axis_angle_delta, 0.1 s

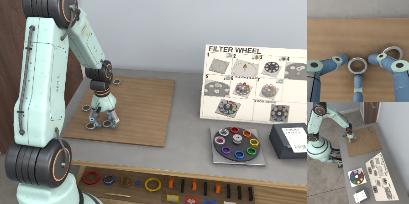R 376 -69 23, -1 0 -100, 60 80 0, 45, tips 0 -30 146, 27 16 146, -26 16 146. Base. Camera -483 -313 829, 78 5 -63, 5 -100 -2

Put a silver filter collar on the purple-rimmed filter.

position: 0.0 0.0 -0.1; gripper: 4.4; thumb: 0.0 0.2 0.0; index: -0.1 -0.1 0.0; middle: 0.1 -0.2 0.1
base: 0.0 0.0 0.0
